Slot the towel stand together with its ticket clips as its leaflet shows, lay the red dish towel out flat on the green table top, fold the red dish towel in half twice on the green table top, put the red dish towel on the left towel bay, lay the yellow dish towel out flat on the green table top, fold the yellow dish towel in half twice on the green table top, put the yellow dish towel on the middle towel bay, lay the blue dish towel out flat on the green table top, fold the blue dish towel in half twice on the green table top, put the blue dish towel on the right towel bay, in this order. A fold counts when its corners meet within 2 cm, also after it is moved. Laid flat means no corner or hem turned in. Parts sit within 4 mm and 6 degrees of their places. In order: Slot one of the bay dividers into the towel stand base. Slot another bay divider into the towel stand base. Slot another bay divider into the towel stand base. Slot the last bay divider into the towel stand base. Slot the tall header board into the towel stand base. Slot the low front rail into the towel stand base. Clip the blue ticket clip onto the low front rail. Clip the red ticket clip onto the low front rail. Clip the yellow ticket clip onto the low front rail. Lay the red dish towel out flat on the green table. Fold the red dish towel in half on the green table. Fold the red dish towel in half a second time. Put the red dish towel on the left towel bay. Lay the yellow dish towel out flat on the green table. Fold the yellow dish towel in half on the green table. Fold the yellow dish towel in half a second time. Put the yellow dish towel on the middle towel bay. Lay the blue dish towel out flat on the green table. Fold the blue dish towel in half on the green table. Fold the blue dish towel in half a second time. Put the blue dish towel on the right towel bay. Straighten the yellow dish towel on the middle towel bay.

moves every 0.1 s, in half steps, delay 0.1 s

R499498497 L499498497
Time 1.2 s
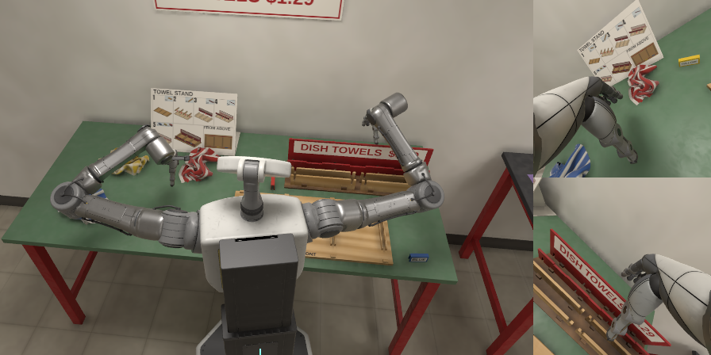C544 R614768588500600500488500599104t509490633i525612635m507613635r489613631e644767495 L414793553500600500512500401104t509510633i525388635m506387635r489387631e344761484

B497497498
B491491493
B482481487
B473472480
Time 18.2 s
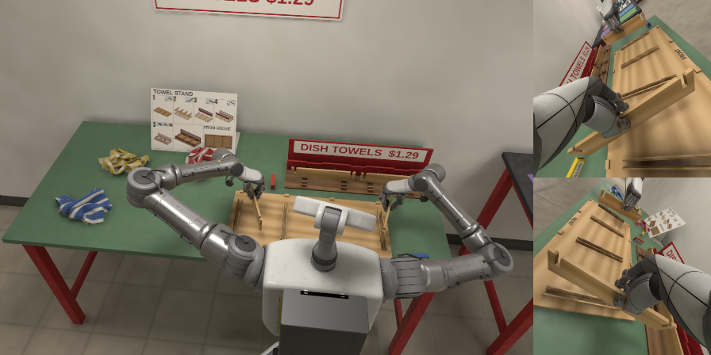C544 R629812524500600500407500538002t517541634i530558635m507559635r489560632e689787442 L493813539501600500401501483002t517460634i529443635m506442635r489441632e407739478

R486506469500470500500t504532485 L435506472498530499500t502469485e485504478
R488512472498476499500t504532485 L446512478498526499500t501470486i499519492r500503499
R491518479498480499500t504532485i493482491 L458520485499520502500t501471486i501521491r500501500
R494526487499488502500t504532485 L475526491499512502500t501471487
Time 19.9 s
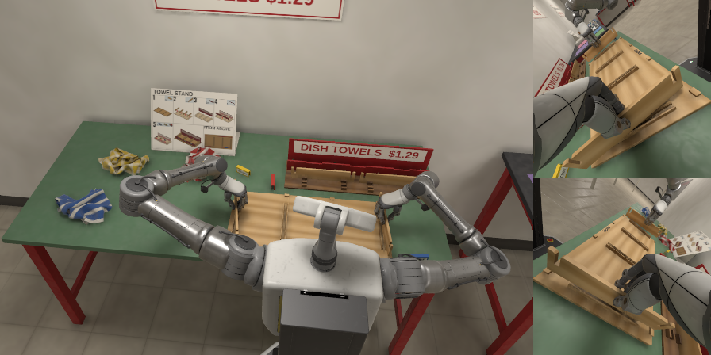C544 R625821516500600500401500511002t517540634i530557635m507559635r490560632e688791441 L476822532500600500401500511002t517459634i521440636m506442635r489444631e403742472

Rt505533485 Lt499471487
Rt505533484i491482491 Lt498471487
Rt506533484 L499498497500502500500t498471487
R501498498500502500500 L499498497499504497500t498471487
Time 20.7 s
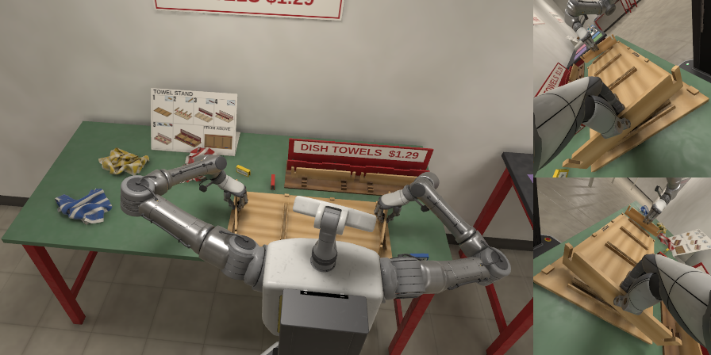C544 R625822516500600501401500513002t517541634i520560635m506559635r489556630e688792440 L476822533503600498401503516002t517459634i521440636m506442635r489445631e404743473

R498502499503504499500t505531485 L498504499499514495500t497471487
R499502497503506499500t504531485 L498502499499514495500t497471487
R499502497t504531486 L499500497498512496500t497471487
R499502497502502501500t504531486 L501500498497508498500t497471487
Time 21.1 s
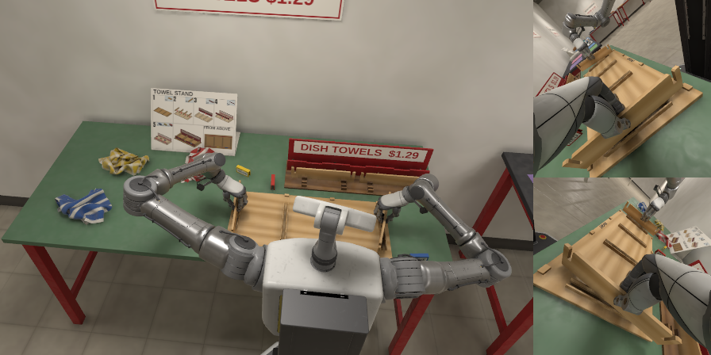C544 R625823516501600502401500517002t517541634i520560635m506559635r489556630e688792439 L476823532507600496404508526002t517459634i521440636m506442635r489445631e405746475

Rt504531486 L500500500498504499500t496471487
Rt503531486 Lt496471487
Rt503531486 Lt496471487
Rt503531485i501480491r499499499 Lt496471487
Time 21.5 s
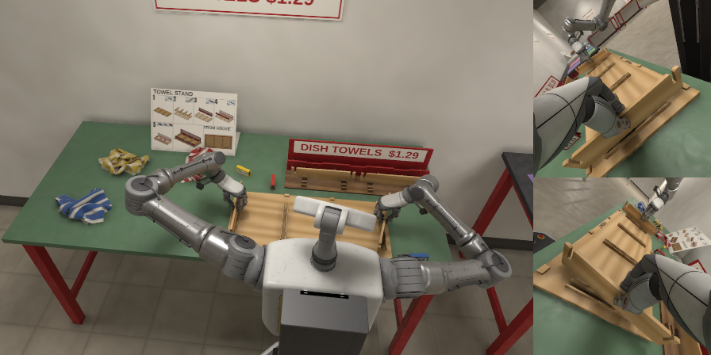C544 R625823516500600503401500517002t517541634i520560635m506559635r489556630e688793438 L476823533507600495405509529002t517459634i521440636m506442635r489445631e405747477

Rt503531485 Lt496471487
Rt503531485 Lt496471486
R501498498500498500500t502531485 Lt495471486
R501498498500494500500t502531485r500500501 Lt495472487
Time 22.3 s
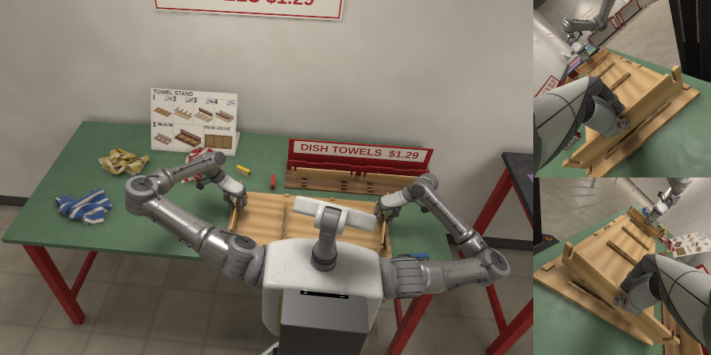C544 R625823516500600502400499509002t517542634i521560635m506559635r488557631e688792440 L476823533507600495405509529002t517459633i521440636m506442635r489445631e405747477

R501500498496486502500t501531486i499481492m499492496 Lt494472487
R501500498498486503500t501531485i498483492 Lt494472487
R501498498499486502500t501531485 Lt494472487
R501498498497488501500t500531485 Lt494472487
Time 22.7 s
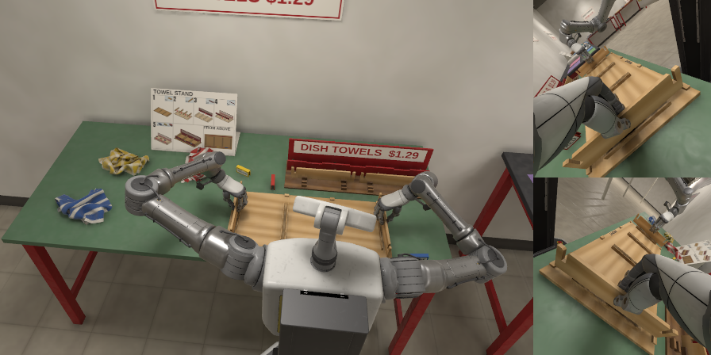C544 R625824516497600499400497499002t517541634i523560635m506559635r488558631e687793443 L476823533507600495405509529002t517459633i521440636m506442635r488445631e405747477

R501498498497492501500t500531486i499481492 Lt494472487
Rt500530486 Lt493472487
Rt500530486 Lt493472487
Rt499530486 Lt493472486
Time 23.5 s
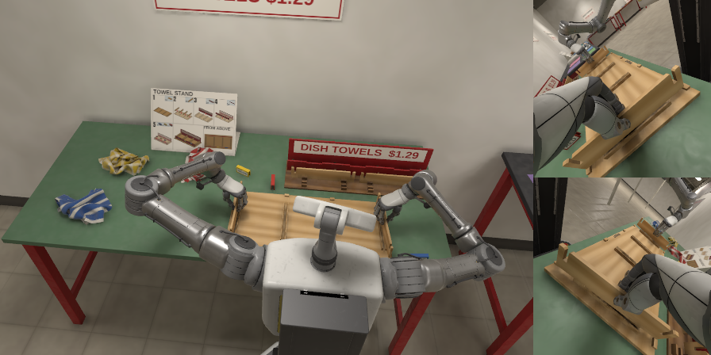C544 R626824516497600498400497494002t517542634i523560636m506559635r488558631e686793445 L476823532507600495405509529002t517460633i521441636m506442635r488445631e405747477

Rt499530486 L501506498t492472487
Rt499530486 L501506498t492472487
Rt498530486 L501506498t492472487
Rt498530486 L499506497t491472487
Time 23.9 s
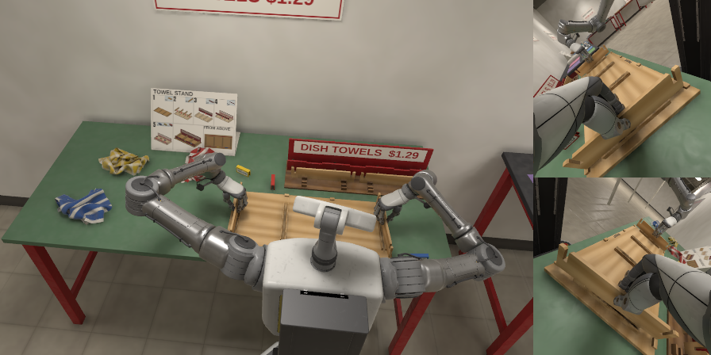C544 R626824516497600498400497494002t517542634i523560636m506559635r488558631e686793445 L476825533507600495405509529002t517460633i521441636m506442635r488445631e405747477

Rt498530486 L499506497t491472487
Rt498530486 L499508497t491472487
Rt498530486 L499508497t491472487
Rt498530486 L499506497t491472487
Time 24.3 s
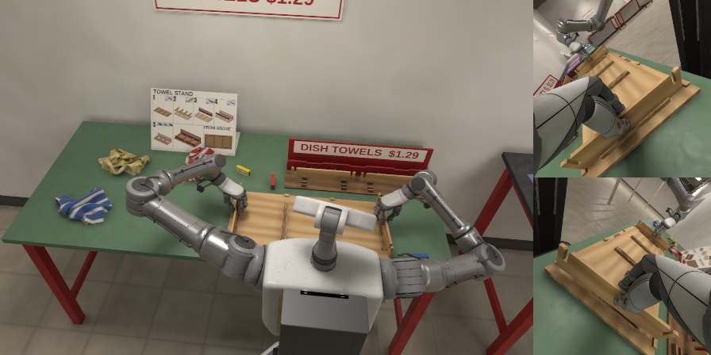C544 R626824516497600498400497494002t517542634i523560636m506559635r488558631e686793445 L476827532508600495405509529002t517459633i521441636m506442635r488445631e406748477

Rt497530486 L498508499t491472487e505502507
Rt497530486 L498512499t491472487e505502507
Rt497530486 L498498499t491472487i500521490e502502504
Rt497530486 L498498499t491472487
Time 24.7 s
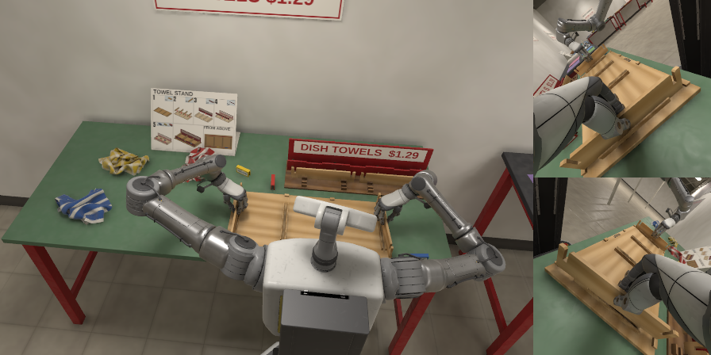C544 R626824516497600498400497494002t517542634i523560636m506559635r488558631e686792445 L476827532508600495405509529002t517459633i521441636m506442635r488445631e406748478

Rt497530486 Lt491472487
Rt497530486 Lt491472487i499520491
Rt496530486 Lt491472487
Rt496530486 Lt491472487
Rt496530486 Lt491472488i498519492
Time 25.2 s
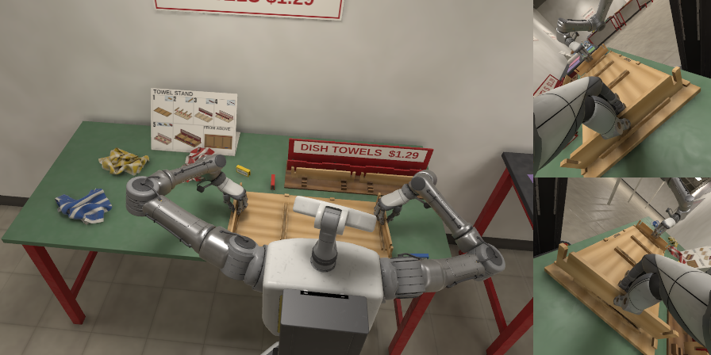C544 R626824516497600498400497494002t517542634i523560636m506559635r488558631e686793445 L476827533508600495405509529002t517459633i524440636m506442635r488445631e406748477

Rt496530486 L500500496t491472488
Rt496530486 L500498493t491472488
Rt496530486 Lt491472487
Rt495530486 Lt491472487
Rt495530486 L499500497499500502500t491472487
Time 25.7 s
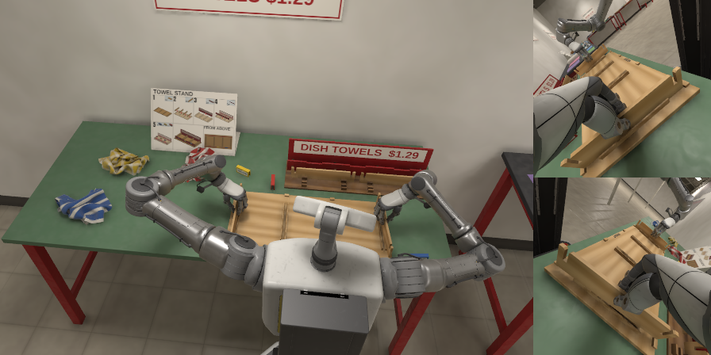C544 R626824516497600498400497494002t517542634i523560636m506559635r488558631e686793445 L476827532507600495405509529002t517460633i524440636m506442635r488445631e405748477

Rt495530486 L501504498497500505500t491472487
Rt495530486 L502508501497502505500t491472487
Rt495530486r501497499 L500510500t491472488
Rt495530486 L499508497t491472488
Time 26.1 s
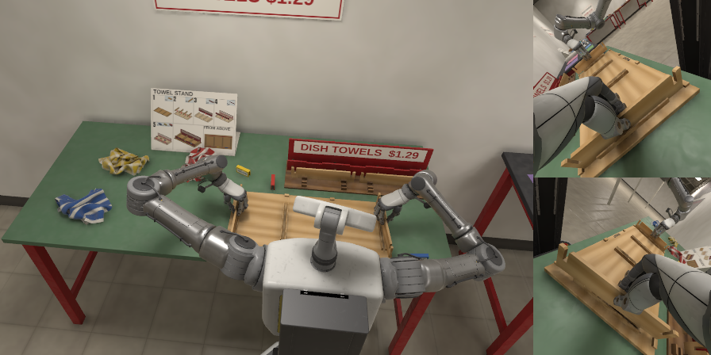C544 R626824516497600498400497494002t517542634i523560636m506559635r488558631e686793445 L476828532505600493404507529002t517459633i524440636m506442635r488445631e406749478

Rt494529486 Lt491473488
Rt494529486 Lt491473487
Rt494530486 L498508499t491472487
Rt494530486 Lt491473487
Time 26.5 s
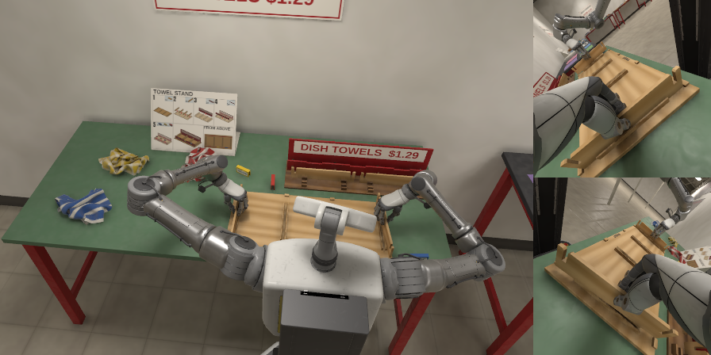C544 R626824516497600498400497494002t517541634i523560636m506559635r489558631e686793445 L476828532505600493404507529002t517459633i524440636m506442635r488445631e406749478

Rt494530486i498482492 Lt491473488
Rt494530486 Lt491473488
R498498499502504501500t494530486 Lt491473488
R498498499502514504500t493530486i499480491 Lt491473488
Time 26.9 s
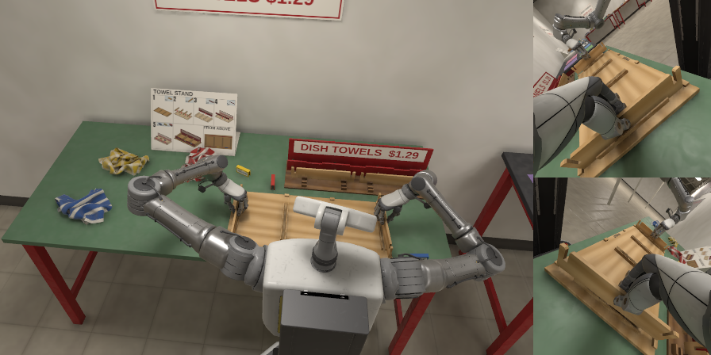C544 R626824516497600498400497494002t517541634i522560636m505559635r489558631e686793445 L476828532505600493404507529002t517459633i524440636m506442635r488445631e406749479

R501502498501518505500t493530486 Lt491473488
R501504498t493530486i501479490 Lt491473488
R498508499t493529486i503477489m501494497 Lt491473488
R498510499t492529486 Lt491473488
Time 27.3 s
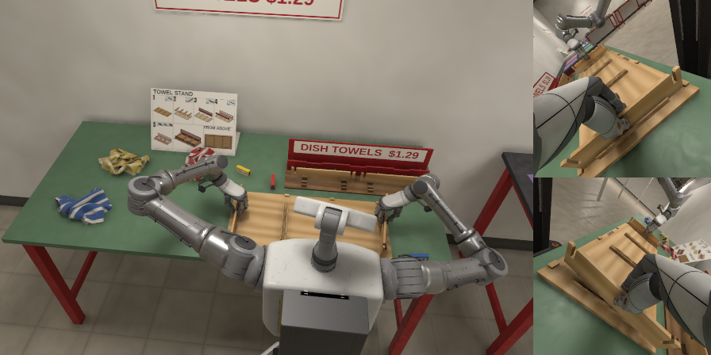C544 R626824516494600499400494503002t517541634i518560635m505558635r489556630e687794441 L476828532505600493404507529002t517459633i524440636m506442635r488445631e406749479

R499514497t492529486i502478490 Lt491473488
R500498500500500500500t492529486i499481491 L500498500500500500500t491473488
R499498497t492529487i498483493 Lt491473488i497520491
Rt492530486i497485493r500497499 Lt491473488m500506497
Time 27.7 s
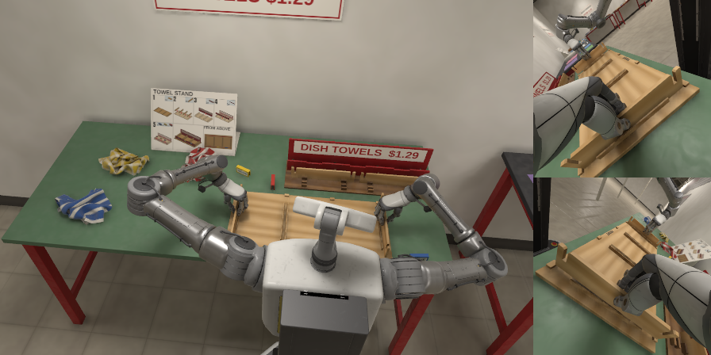C544 R626824517494600500400494504002t517541634i527559635m507559635r489559631e687794441 L476828532505600493404507528002t517459633i524440636m506442635r488445631e406749479

Rt492530486i496488495r500495498 Lt491473488r501503499
Rt492530487i496487495 Lt491473488
Rt492529487i496486494 L499500497t491473488
Rt492529487i497485494r500495498 Lt491473488
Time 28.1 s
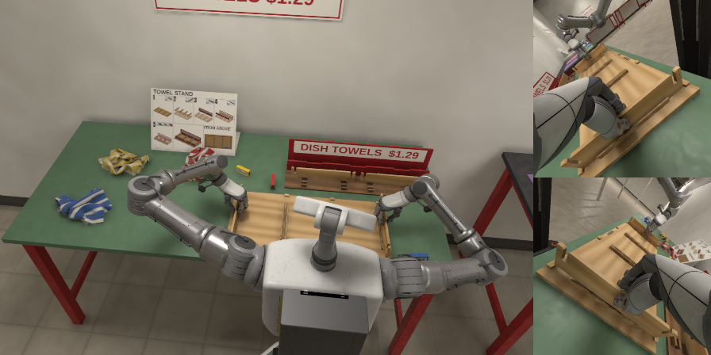C544 R626824516494600500400494503002t517541634i525560636m507559635r489558631e687794441 L476828532505600493404507529002t517459633i524440636m507442635r489445631e406749478

R499498497501500498500t492528487i497483493 Lt491473488
R499498495505502496500t492528487 Lt491473488
R499502495506502497500t492529487i497484493r500494497 Lt491473488
R498504496t492529487 Lt491473488
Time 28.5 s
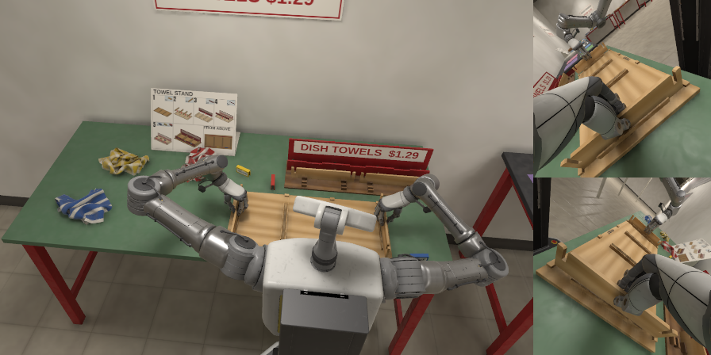C544 R626825516496600502400496504002t517541634i526560636m507559635r489558631e687794440 L477828532505600493404507529002t517459633i524440636m507442635r489445631e406749478

R499506497t492529487i496485493 Lt491473488
R499508497t492529487i496487494 Lt491473488
R499508497t492529487i496486494 Lt491473488r500504498
R501508498t492529487i497485494 Lt491473488
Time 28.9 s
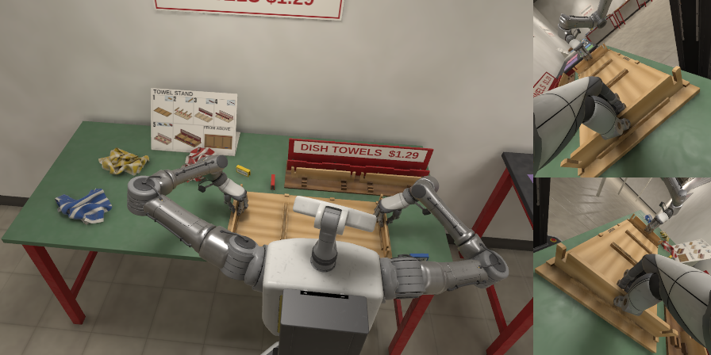C544 R625826516496600503400496504003t517541634i526560635m507559635r489558631e687794439 L476828532505600493404507529002t517459633i524440636m507442635r489445631e406749478

R501508498t492529487 Lt491473488
R498506499t492529487 Lt491473488
R499506497t492529487 Lt491473488r500503499
R499506497t492529487 Lt491473488
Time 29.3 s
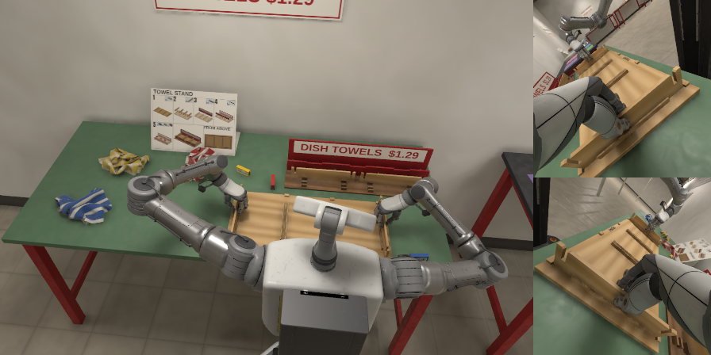C544 R625828516496600503400496504002t517541634i527560635m507559635r489558631e687795439 L476828532505600493404507529002t517460633i524440636m507442635r489445631e406749478

R501508498t492529487 Lt491473488
Rt492529487 Lt491473488r500504498
Rt492528488m499494498 Lt491473488
Rt492528488 Lt491473488
Rt492528488 Lt492473488
Rt492528487m500494497 Lt492473488
Rt498525490i496486494 Lt497477491m499505497r500503499
R499504497t496512496i498494498m500497499r500497499 L501498498t496489496i500509497m500502499r500501499
R499500497t500499500i501500500m499500500r500501500 L501494498t500500499i500499500m501500500r500499500
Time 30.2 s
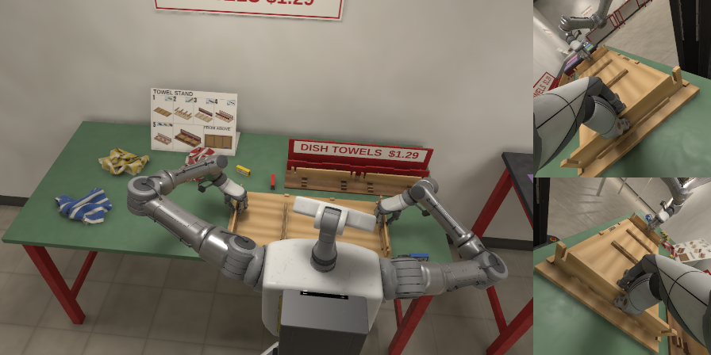C544 R625828516496600503400496504002t517541634i527560635m507559635r489558631e687795439 L476828532505600493404507529002t517460633i524440636m506442635r488445631e406749479

Ri500501500m500501500 L498494499t500500499m500499500
R501500498i500501500m500501500r500501500 L498494499t500500499i499499500m500499500r500499500
Rt500500499i500501500m500501500r500501500 Lt500499500i499499500m500499500r500499500
Rt500499500i500502500m500502500r500502500 Lt500501500i500498500m500498500r500498500
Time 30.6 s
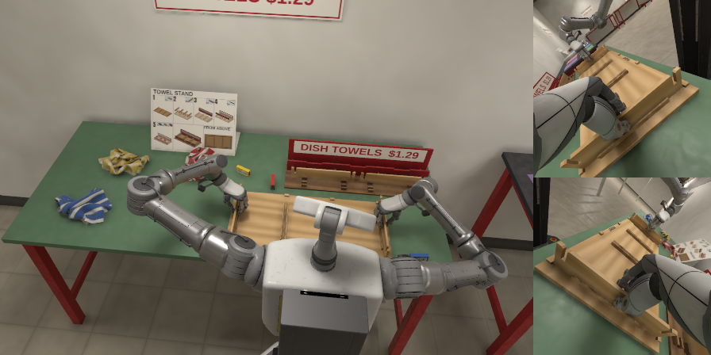C544 R625828516496600503400496504006t517539634i527562636m506561636r489559631e687795439 L476827532505600493404507529006t517462633i524438636m507441635r488444631e406749478

R499490497t499495500i500506500m500507500r500507500 L501490498t499505500i500494499m500494500r500493500
R499478497t499492500i499508499m500508500r500509500 L501478498t499508501i501492499m500492500r500492500
R499466497t499494501i498506500 L499466497t499506501i501494499m500493500r500491500
R501458498t500498500i498502500 L500458496t500502501i501498500r500492500
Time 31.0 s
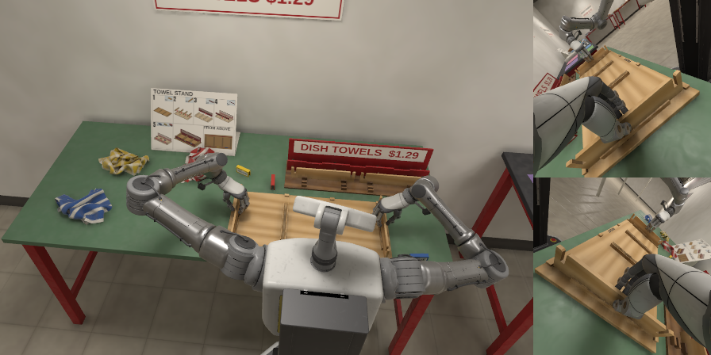C544 R625825516496600503400496504019t516533634i526568635m506567635r489567631e687794439 L476824532505600493404507529018t516467633i524432635m507434635r488437631e406748478

R501468498 L501468498
Rt500501500 L501486498
R500496500
hold
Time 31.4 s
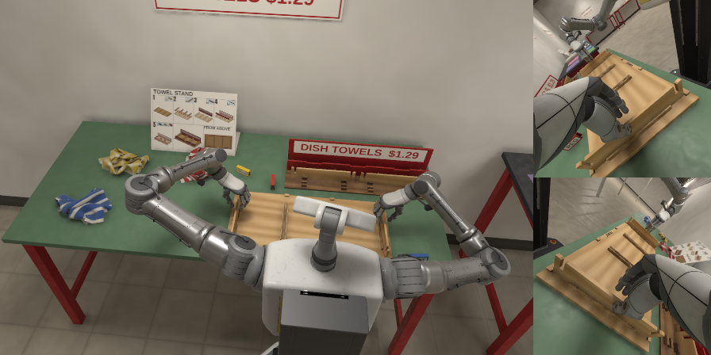C544 R625820516496600503400496504021t516532634i525569636m506569636r489569631e688792440 L476819532505600493404507529020t515468634i524431636m507432635r488431631e406745477

R499498497
L499498497
hold
R499500497
hold
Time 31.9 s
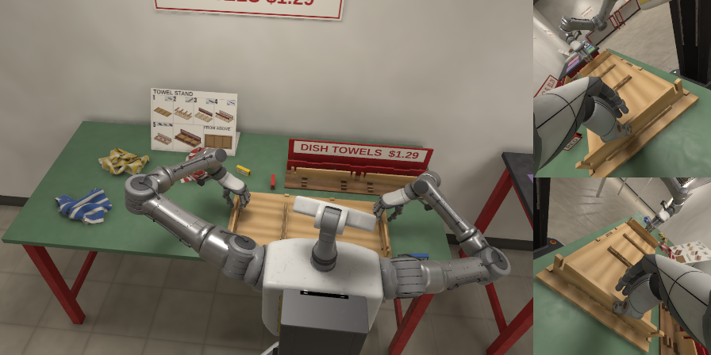C544 R625820516496600503400496504020t516532634i525569636m506569636r489569631e688791440 L476819532505600493404507529020t516468634i524431636m507432635r488430631e406745477

hold
R502494501498502499500 L506494501502496501500
R505488507498506499500 L515488506503490502500
R507478516499512497500 L526480515505482503500
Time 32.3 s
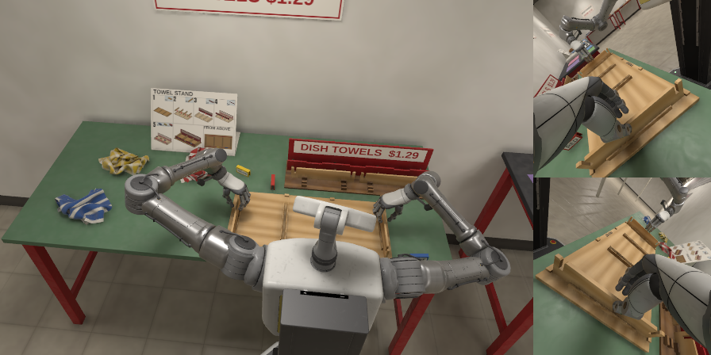C544 R625820516496600502400496504020t516532634i525569636m506569636r489569631e688791441 L477819532505600494404506528020t516468634i524431636m507432635r488430631e406745477

R512470523498516496500 L536474518504476505500
R514466531498520496500 L546470524506470506500
R515470534498522496500 L553474528506466506500e517480519
R517478539499528497500 L562480533505464503500
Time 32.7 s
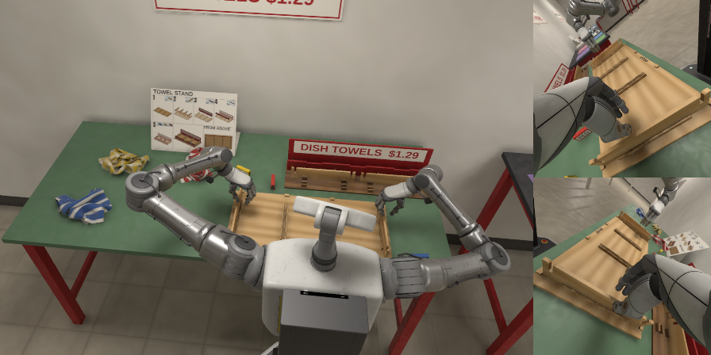C544 R628814521499600500401498516020t516532634i525569636m506569636r489569631e688788444 L484814537502600497401502511020t516468634i524431636m507432635r488430631e407743478

R519488543501532498500 L569488537503464502500
R520494546501534498500 L572494539502464501500
R521498549500534500500 L575498543503464499500
R520500550500536500500 L577500542503464499500
